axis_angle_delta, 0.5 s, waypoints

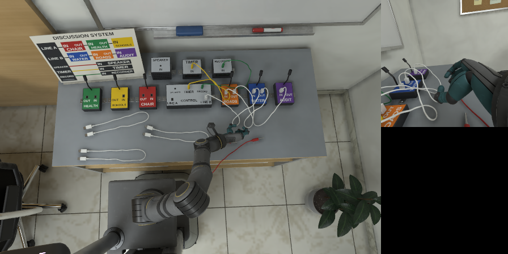R 386 -396 123, 72 -42 -55, -37 -91 21, 14, tips 14 21 90, 14 58 91, 5 37 63. Base. Camera 117 -148 1280, 23 -3 -97, -4 -100 2

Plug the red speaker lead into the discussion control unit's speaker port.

position: -3.9 -4.2 -4.3; rotation: 0.36 0.04 -0.93 37.9; gripper: 1.4; thumb: 0.0 0.0 0.0; index: 0.0 0.0 0.0; middle: 0.0 0.0 -0.1
base: 0.0 0.0 0.0
